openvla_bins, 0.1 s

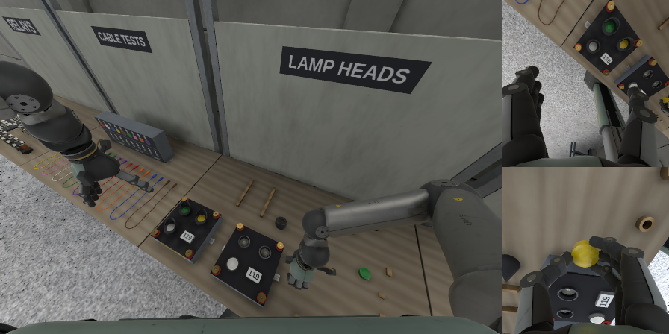R 166 385 614, -1 69 72, -20 71 -68, 37, tips 0 -28 145, 23 15 146, 0 27 147, -23 14 146. L -384 75 495, 0 69 72, 98 -13 13, 126, tips 0 76 145, 23 -74 147, 0 -74 147, -23 -74 147. Base. Camera 801, 0 -69 -73

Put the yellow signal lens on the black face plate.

113 118 132 128 128 128 46 128 128 128 128 128 128 128 128 128 128 128 128 128 128 128 128 128 128 255 128 128 128 128 128 128 128 128 128 128 128 128 128 128 128
